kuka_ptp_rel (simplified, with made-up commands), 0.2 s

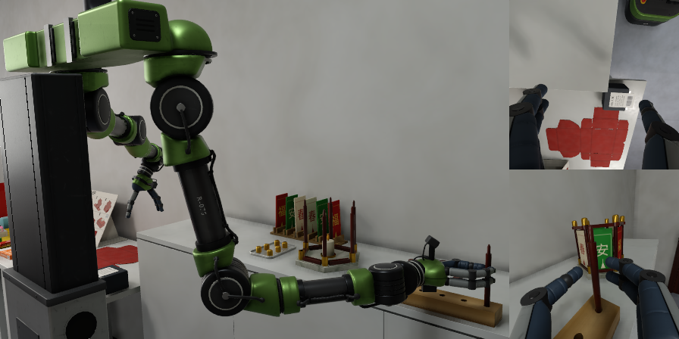R joints 41 5 89 85 -31 6, 592 -615 115, 64 -77 0, -77 -64 0, 32, tips 0 -25 145, 12 24 147, -12 24 147. L joints 42 73 4 154 107 138, 529 682 85, 0 0 -100, -100 0 0, 126, tips 0 75 145, 12 -74 147, -12 -74 147. Torso joints 761. Base. Camera -490 -996 509, 70 70 -14, 71 -71 -3

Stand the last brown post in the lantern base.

R: PTP_REL {A1 0.09, A2 0.15, A3 -0.19, A4 0.08, A5 -0.09, A6 -0.08}
R: GRIP(32.2)
